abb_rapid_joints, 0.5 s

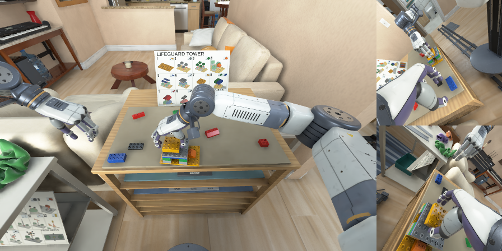R joints 81 25 -81 106 86 -60 -6, 453 66 101, 2 0 -100, 8 100 0, 71, tips 15 4 124, 24 90 125, 6 90 125, -10 43 60, -22 40 55. L joints 67 77 -54 101 122 -89 -65, 438 353 164, 0 0 -100, 0 100 0, 43, tips 15 -18 124, 24 -76 126, 7 -76 125, -10 -41 66, -21 -40 59. Torso joints 607. Base. Head 0 45. Camera 131 0 521, 71 0 -71, 0 -100 0
T_ROB_R: MoveAbsJ [80.8,24.7,-81.2,106.2,85.7,-60.2,-5.9], vmax, fine, tool0;
T_ROB_R: g_MoveTo 70.6;
T_ROB_R: Set_thumb [15.4,4.0,124.3];
T_ROB_R: Set_index [23.6,89.6,125.1];
T_ROB_R: Set_middle [6.3,89.6,124.7];
T_ROB_R: Set_ring [-10.2,42.8,60.2];
T_ROB_R: Set_little [-21.9,39.9,54.7];
T_ROB_L: MoveAbsJ [66.5,77.4,-53.8,100.8,121.8,-88.9,-64.6], vmax, fine, tool0;
T_ROB_L: g_MoveTo 42.8;
T_ROB_L: Set_thumb [14.6,-17.9,124.4];
T_ROB_L: Set_index [23.9,-75.8,125.7];
T_ROB_L: Set_middle [6.7,-75.6,124.9];
T_ROB_L: Set_ring [-10.0,-40.5,66.4];
T_ROB_L: Set_little [-21.0,-39.6,59.5];
Set_torso [607.1];
Set_base [0.0,0.0,0.0];
Set_head [0.1,44.9];

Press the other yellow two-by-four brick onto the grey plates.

T_ROB_R: MoveAbsJ [82.7,18.4,-81.9,101.1,86.4,-60.1,-4.2], vmax, fine, tool0;
T_ROB_R: g_MoveTo 70.8;
T_ROB_R: Set_thumb [15.5,4.1,124.3];
T_ROB_R: Set_index [23.5,89.4,125.1];
T_ROB_R: Set_middle [6.3,89.8,125.7];
T_ROB_R: Set_ring [-10.1,40.8,65.6];
T_ROB_R: Set_little [-21.8,40.0,57.7];
T_ROB_L: MoveAbsJ [66.5,77.4,-53.8,100.9,121.8,-88.9,-64.6], vmax, fine, tool0;
T_ROB_L: g_MoveTo 42.7;
T_ROB_L: Set_thumb [14.7,-17.3,124.4];
T_ROB_L: Set_index [24.5,-76.3,125.7];
T_ROB_L: Set_middle [6.7,-75.4,124.9];
T_ROB_L: Set_ring [-10.0,-40.1,65.8];
T_ROB_L: Set_little [-20.8,-39.6,59.3];
Set_base [0.1,0.0,0.0];
